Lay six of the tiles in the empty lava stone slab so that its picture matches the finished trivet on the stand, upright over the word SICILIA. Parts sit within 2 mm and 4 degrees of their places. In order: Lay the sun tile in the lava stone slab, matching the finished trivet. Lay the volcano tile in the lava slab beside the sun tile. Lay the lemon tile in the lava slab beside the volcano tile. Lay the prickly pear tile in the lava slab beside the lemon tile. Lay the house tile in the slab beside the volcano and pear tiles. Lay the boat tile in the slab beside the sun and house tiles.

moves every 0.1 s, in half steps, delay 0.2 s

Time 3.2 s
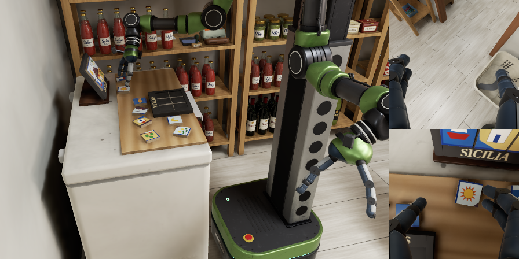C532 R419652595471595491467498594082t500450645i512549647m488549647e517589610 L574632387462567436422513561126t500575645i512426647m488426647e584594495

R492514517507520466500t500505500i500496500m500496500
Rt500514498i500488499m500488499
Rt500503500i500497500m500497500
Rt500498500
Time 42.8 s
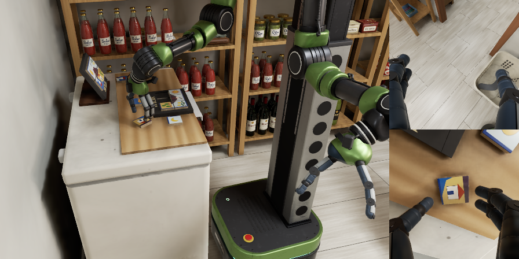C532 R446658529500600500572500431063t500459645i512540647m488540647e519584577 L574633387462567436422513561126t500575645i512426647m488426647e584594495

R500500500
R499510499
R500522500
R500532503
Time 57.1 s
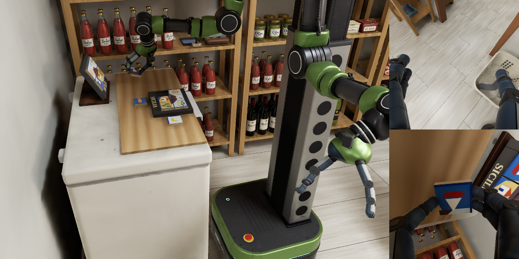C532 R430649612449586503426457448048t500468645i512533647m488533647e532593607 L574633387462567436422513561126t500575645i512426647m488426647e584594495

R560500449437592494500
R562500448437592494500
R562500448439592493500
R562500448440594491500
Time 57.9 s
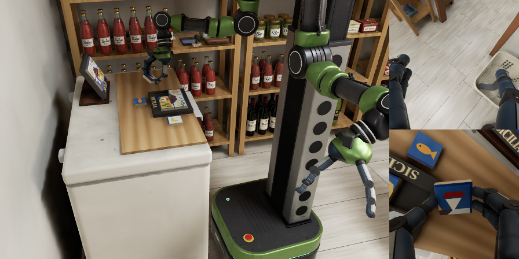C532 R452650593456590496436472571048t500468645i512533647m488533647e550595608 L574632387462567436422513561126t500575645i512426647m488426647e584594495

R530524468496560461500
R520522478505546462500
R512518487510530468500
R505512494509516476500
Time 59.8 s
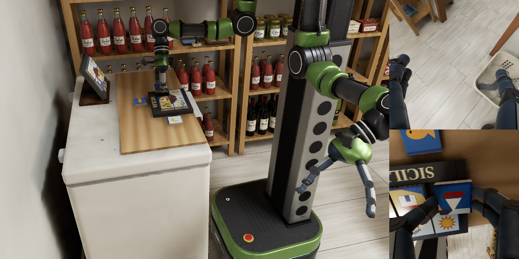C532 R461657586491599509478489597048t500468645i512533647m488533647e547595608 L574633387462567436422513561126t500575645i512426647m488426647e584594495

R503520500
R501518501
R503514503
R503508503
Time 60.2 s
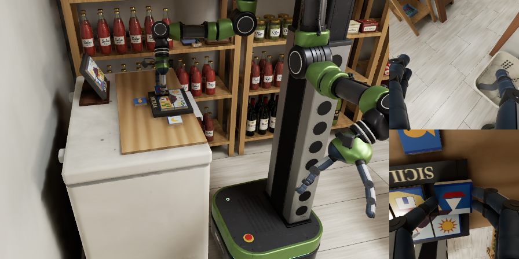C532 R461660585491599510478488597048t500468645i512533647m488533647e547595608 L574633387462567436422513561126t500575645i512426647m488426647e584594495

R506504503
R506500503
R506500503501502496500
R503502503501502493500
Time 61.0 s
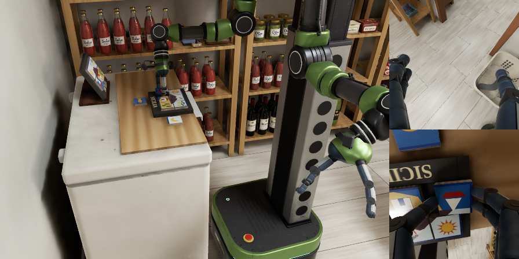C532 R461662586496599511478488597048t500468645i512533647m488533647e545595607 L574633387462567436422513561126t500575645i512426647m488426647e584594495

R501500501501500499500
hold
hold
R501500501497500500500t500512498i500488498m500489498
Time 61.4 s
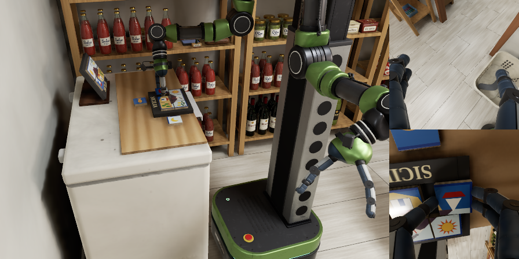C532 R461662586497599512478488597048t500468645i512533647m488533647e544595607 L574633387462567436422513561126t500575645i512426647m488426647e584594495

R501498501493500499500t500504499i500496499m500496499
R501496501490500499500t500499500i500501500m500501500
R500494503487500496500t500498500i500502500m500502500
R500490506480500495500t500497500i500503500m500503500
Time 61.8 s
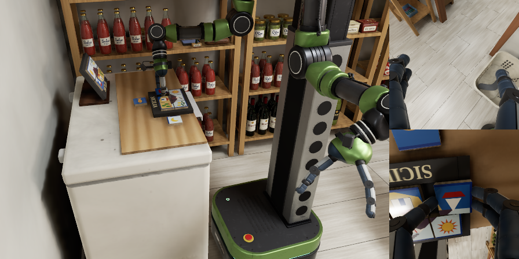C532 R461661585498600509478491597050t500467645i512534647m488534647e544595607 L574633387462567436422513561126t500575645i512426647m488426647e584594495

R500488506473500494500i500503500m500503500
R500486503469502493500i500502500m500502500
R501488499470502494500t500498500
R502492489480500495500
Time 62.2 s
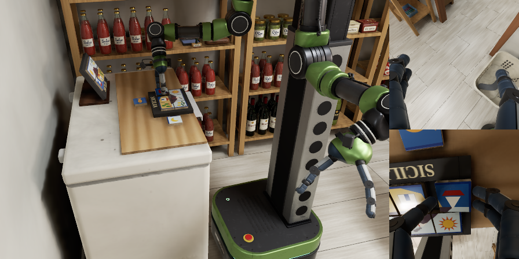C532 R461660586502600494478506597056t500464645i512537647m488537647e542594608 L574633387462567436422513561126t500575645i512426647m488426647e584594495

R508498480
R508500477
R506500481
R507500487
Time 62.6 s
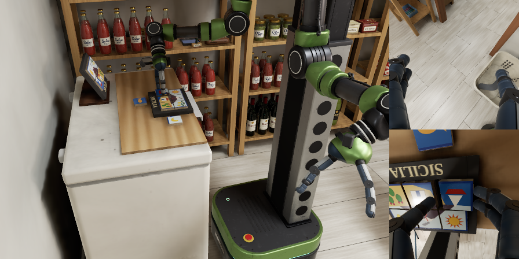C532 R462659583504599485478515596058t500462645i512537647m488537647e541594608 L574632387462567436422513561126t500575645i512426647m488426647e584594495

R504500493
hold
hold
Ri500499500m500499500
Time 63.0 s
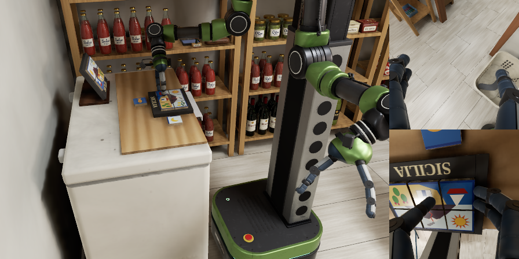C532 R462659581504599485478515596058t500462645i512538647m488538647e542594608 L574633387462567436422513561126t500575645i512426647m488426647e584594495

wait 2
R501482501t500491500i500508500m500508500
R503464503i500510500m500510500
R503446508500504506500i500508500m500508500
R506438520503506511500i500503500m500503500
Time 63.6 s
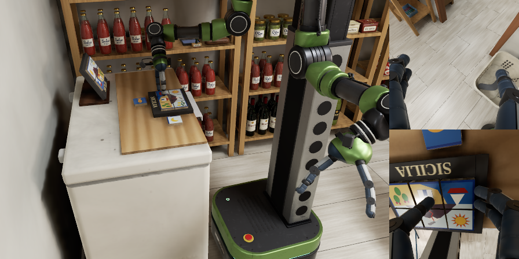C532 R462658580504599485478515596065t500458645i512541647m488541647e542594608 L574633387462567436422513561126t500575645i512426647m488426647e584594495

R510432539505514521500
R517428559508520529500
R522428577510526536500
R521430587509530541500
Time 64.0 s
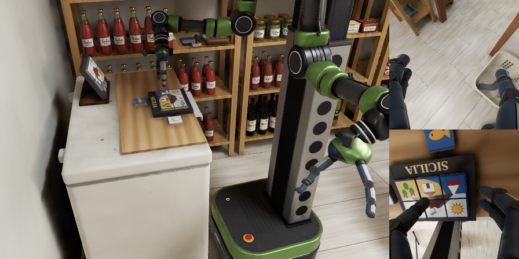C532 R463647585495599487482512598075t500454645i512546647m488546647e547595608 L574633387462567436422513561126t500575645i512426647m488426647e584594495

R521436590509530541500
R519444583506528538500
R514458567504524531500
R512472549502518524500
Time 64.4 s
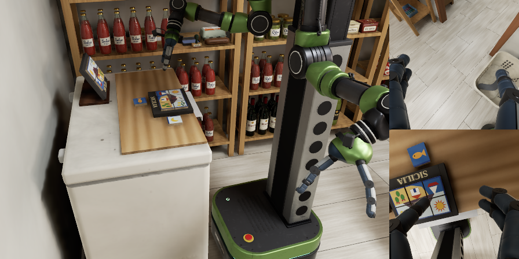C532 R466634600469595495498504600075t500454645i512546647m488546647e565594606 L574632387462567436422513561126t500575645i512426647m488426647e584594495

R505484529
hold
hold
hold
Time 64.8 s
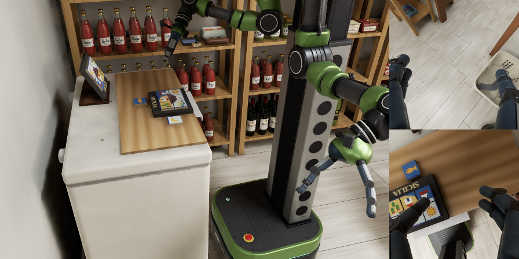C532 R467629608457590500507504600075t500454645i512546647m488546647e574591601 L574633387462567436422513561126t500575645i512426647m488426647e584594495

hold
hold
hold
hold
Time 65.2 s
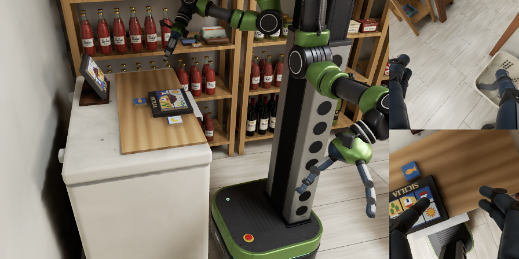C532 R467629608457590500507503600075t500454645i512546647m488546647e574591601 L574632387462567436422513561126t500575645i512426647m488426647e584594495

hold
hold
hold
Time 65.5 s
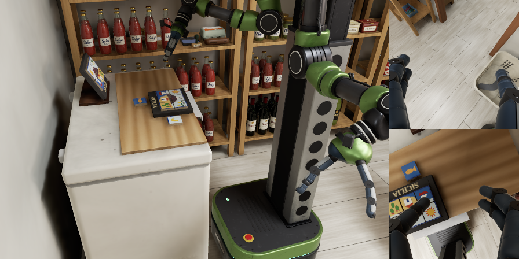C532 R467629608457590500507503600075t500454645i512546647m488546647e574591601 L574633387462567436422513561126t500575645i512426647m488426647e584594495

hold
R501500501
done
